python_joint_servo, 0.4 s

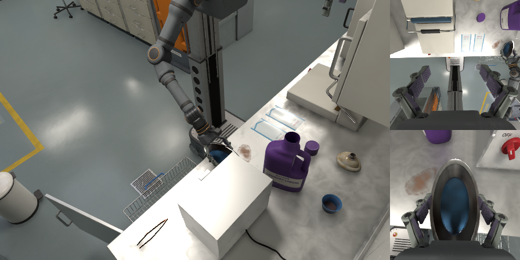R joints -12 48 76 73 -29 -30, 493 -511 909, 66 5 -75, 7 -100 0, 93. L joints 110 -22 4 8 -112 24, 608 -19 1403, -1 0 -100, 0 -100 0, 106. Torso joints 896. Camera 1003 -1028 1926, -53 40 -75, 70 71 -11
right.servo_j([-0.217, 0.841, 1.319, 1.272, -0.510, -0.528])
right.gripper.move(0.093)
left.servo_j([1.918, -0.384, 0.063, 0.138, -1.956, 0.414])
left.gripper.move(0.106)
torso.move(0.896)

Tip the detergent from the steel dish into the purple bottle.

right.servo_j([-0.267, 0.953, 1.453, 1.202, -0.527, -0.329])
right.gripper.move(0.084)
left.servo_j([1.925, -0.384, 0.051, 0.140, -1.951, 0.413])
